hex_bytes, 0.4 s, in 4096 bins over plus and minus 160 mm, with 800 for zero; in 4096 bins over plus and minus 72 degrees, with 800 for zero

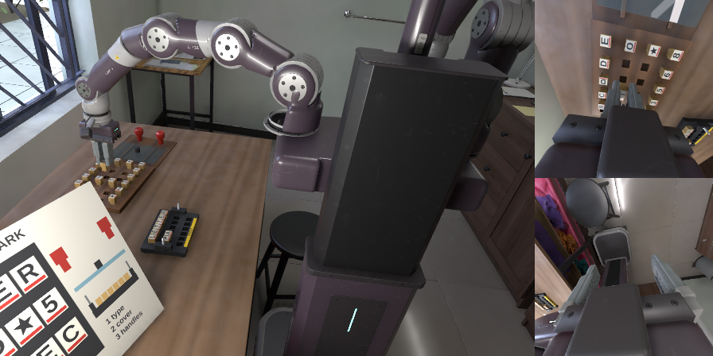R 468 382 1013, 0 100 0, 100 0 -8, 94. L -421 589 933, 0 100 0, 99 0 -16, 16. Base. Camera 661, 5 54 84, 100 -10 0

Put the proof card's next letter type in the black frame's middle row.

8008008008008008000006E89947358028007F9DB7800800800
